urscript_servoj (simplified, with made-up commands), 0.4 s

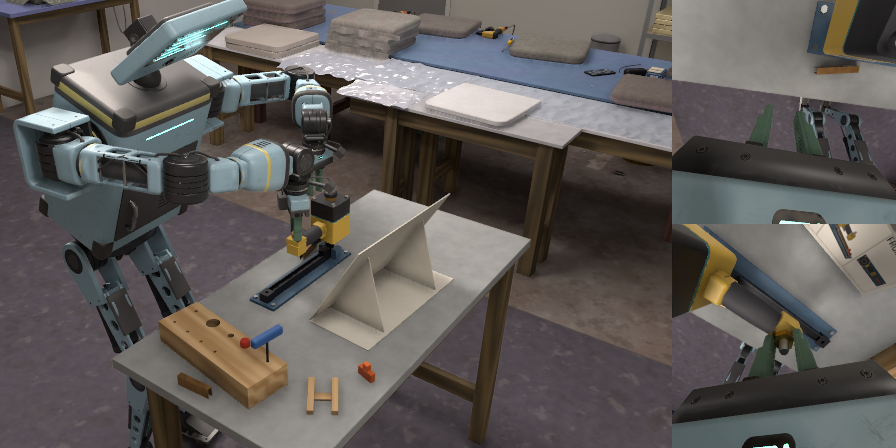R joints 113 -4 -98 76 -87 83 -146, 463 93 148, 0 0 -100, 71 -70 0, 26. L joints 95 76 -79 130 83 -88 45, 361 338 146, 1 0 -100, -16 -99 0, 29. Torso joints 452. Base. Camera 1351 -1208 1042, -45 75 -48, 86 52 2
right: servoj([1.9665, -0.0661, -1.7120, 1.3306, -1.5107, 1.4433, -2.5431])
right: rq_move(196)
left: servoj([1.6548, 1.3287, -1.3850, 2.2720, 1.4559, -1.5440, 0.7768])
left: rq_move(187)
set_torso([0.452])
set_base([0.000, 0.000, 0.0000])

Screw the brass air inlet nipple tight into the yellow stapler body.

right: servoj([1.9865, -0.0705, -1.7366, 1.3284, -1.4841, 1.4241, -1.6603])
right: rq_move(254)
left: servoj([1.6558, 1.3291, -1.3842, 2.2727, 1.4566, -1.5447, 0.7771])
